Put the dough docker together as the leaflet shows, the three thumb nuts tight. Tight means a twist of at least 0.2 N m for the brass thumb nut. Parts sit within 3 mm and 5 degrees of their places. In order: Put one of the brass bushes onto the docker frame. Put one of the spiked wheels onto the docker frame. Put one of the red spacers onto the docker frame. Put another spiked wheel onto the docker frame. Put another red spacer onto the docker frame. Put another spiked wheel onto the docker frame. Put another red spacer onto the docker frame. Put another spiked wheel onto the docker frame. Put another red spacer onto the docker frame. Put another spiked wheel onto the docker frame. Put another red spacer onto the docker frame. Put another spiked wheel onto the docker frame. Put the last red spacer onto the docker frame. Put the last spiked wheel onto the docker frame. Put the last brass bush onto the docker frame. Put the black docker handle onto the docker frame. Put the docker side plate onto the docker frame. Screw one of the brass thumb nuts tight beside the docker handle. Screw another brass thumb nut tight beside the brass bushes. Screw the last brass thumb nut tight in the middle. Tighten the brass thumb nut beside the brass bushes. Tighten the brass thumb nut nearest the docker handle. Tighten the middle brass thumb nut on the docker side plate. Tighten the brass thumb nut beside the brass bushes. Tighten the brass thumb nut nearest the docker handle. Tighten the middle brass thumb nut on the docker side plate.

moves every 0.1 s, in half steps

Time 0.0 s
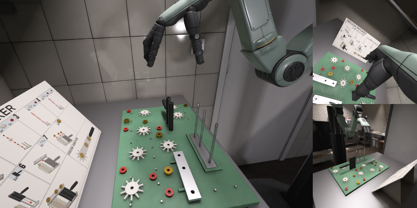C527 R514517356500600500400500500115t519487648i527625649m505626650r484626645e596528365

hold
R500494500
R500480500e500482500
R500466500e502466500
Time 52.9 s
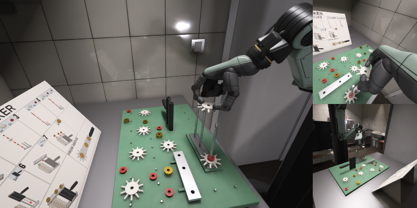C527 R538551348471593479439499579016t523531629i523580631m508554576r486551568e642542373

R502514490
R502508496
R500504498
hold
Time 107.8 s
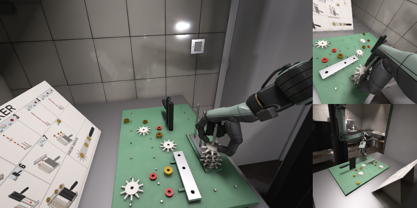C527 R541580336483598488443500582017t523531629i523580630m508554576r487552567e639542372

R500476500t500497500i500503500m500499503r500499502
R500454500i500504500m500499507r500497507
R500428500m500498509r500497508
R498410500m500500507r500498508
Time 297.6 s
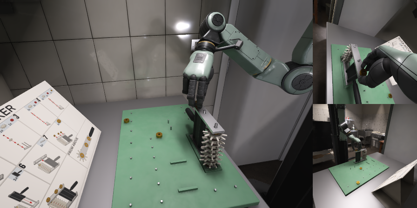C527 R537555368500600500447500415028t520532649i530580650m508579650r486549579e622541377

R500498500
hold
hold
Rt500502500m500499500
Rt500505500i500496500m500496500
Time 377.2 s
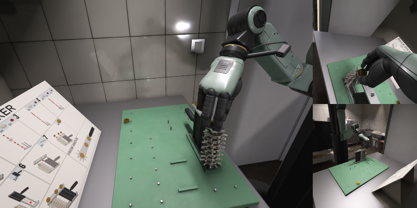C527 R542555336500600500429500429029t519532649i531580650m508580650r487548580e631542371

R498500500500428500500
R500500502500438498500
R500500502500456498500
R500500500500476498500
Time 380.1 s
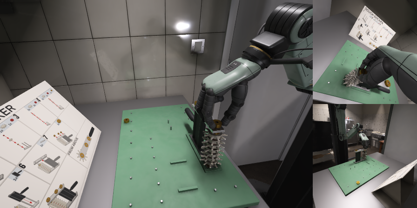C527 R541555336500600500400500502017t519538649i531575650m508575650r487551568e638542371

R500500500500564500500
R500500500502564500500
R498498500502554500500
R498500502500538500500
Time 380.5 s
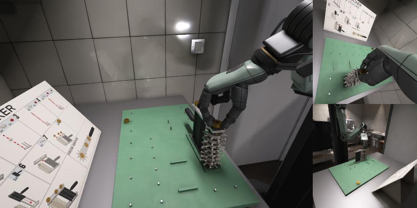C527 R541555336500600500415500552017t520538649i531575650m508575650r487551567e631542366

R498500502500522498500
hold
hold
hold
Rt501508498i499496499m500497499
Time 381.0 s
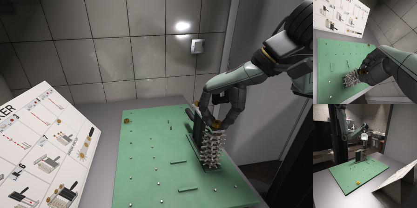C527 R541555336500600500420500560017t520538649i531575650m508574650r487551567e628541364

Rt500501500i500499500m500499500
R500498502500498500500t500499500i500501500m500501500
R500500502500496500500
R502500500500496500500t500500499i500501500m500501500
R502500500500492500500t500500499i500501500m500502500
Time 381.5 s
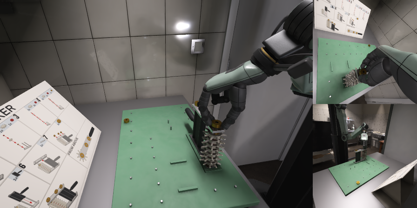C527 R541555336500600500419500558021t520536649i531577650m508576650r487551567e629542365

R500500500500480500500t500496500i500504500m500504500
R500500502500468500500i500505499m500504499
R500500502500450500500i500503500m500502500r500499502
R502500500500434500500r500498506
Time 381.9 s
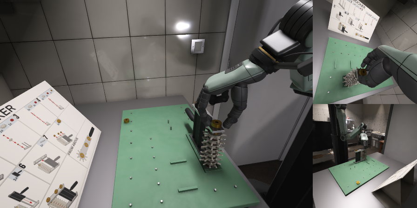C527 R541555336501600501407501537029t520533649i531581649m508580649r487551568e633542368

R500498500498428502500t499500500i499498501r500497508
R500498502498428502500r500498508
R500500500498428500500r500499506
R500500500500428500500r500500504
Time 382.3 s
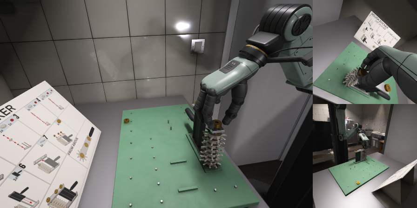C527 R541555336501600500402501482028t519532649i530579650m508579650r487548577e639542372

R498500500500430500500
R498500500498432500500
R500500502498430500500
R500500502500428500500
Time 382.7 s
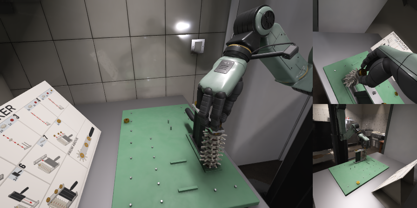C527 R541555336500600500424500434028t519532649i530579650m508579650r487548579e634542371

R498500500500428498500
R500500500500428498500
R500500500500440498500
R498500502500456498500
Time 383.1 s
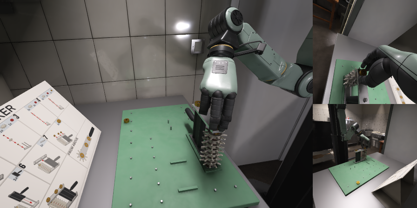C527 R541555336499600500467500406028t519532649i530579650m508579650r487548579e621541371

R500500500500474498500
hold
hold
Rt500503499i500498499m500499500
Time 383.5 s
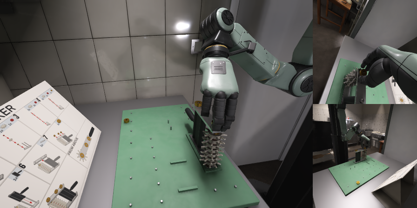C527 R541555336500600500478500402028t519532649i530579650m508579650r487548579e618540371

Rt500506499i500494499m500496500
R500500500500502500500t500506500m500495500
Rt500504500i500496500m500495500
R500500500500504500500t500498500i500496501m500499500
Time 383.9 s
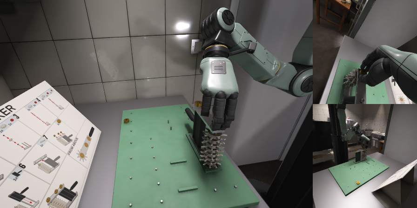C527 R541555336500600500477500403020t520536649i531574650m508576650r487548579e618540371

R500502500500508500500t500503499i500499500m500498499
R500502500500520500500t501509498i500498499m500496498r500500498
R500500500500532500500t501514497i499497498m499494498r500500496
R500500500500550500500t501514496i499496498
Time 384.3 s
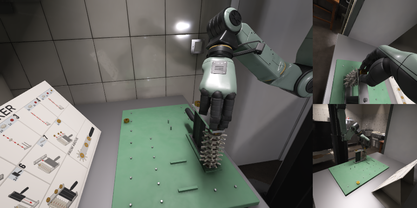C527 R541555336501600500458500409017t519538649i530573650m508576650r487548576e622541371

R500500500500566500500i499495498m499493497r500500496
R502500500500572502500m500492497r500500497
R502500500500572502500t501512497r500500497
R500500500500572502500r500501497
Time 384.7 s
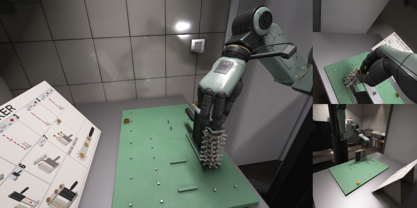C527 R541555336500600500417500444017t520538648i530573649m508576650r487548572e634542371

R500500500502570500500
R500500502502570500500r500501497
R500500502500570502500
R500500502500570502500r500501498
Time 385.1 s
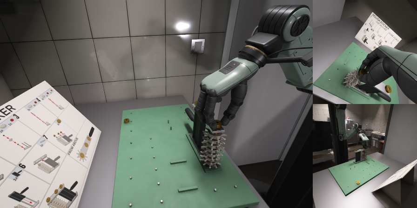C527 R541555336500600500400500494017t520538649i531573649m508576650r487550569e639542372

R500500502500572500500
R498500502500574500500r500502498
R498500502502572500500
R500500502502560498500
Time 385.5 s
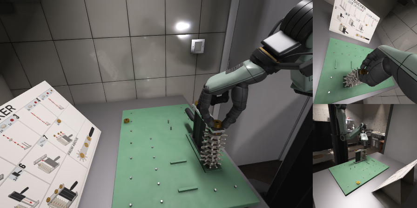C527 R541556336500600500411500546017t520538649i531573649m508575650r487552567e633542368

R500498502500546498500
R500498502500526500500
hold
hold
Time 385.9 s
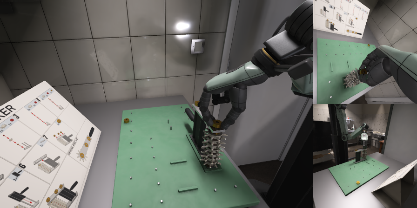C527 R541555336500600500420500560017t520538649i531573649m508575650r487552567e629542364

Rt500511497i499496499m500494498
R500500502t500504499i500498500m500497499
Rt500499500i500501500m499500500
R500500502500496500500m500501500
R500500502500494500500i500501500
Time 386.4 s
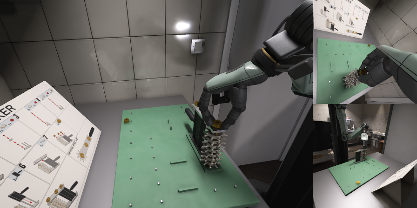C527 R541555336500600500419500559020t520536649i531574649m508576650r487552567e629542365

R500500502500492500500t500500499i500501500m500501500
R500500500500482500500t499498500i500503500m500503500
R500498500500468500500t499497500i500504500
R500498502500448500500t499497500i500502500
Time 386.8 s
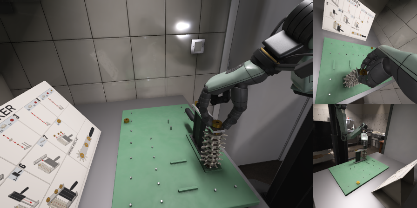C527 R541555336500600500412500547025t520534649i531577649m508579650r487552567e631542367

R502500502500434500500t500499500
R502500502498428500500i500501500r500498505
R500500500498426500500r500497507
R500500500498428500500r500498509
